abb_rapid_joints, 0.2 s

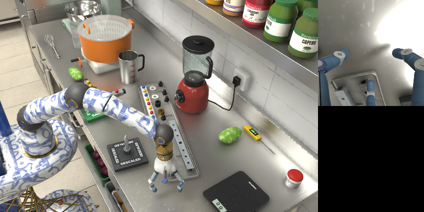R joints 53 46 6 66 -9 62 -163, 444 -478 52, 3 -13 -99, -46 88 -13, 90, tips 0 -54 147, 47 27 146, -43 24 147. Torso joints 521. Base. Camera 27 -1113 1107, 38 65 -65, 87 -49 2
MoveAbsJ [52.8,46.4,5.7,65.6,-8.8,61.5,-162.9], vmax, fine, tool0;
g_MoveTo 89.6;
Set_thumb [0.0,-54.4,146.7];
Set_index [47.2,26.9,146.1];
Set_middle [-43.4,24.3,146.6];
Set_torso [521.1];
Set_base [0.0,0.0,0.0];

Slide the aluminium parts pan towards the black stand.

MoveAbsJ [50.7,43.1,5.2,67.8,-8.1,62.9,-157.7], vmax, fine, tool0;
g_MoveTo 92.0;
Set_index [47.4,27.0,145.9];
Set_middle [-45.9,26.2,146.5];
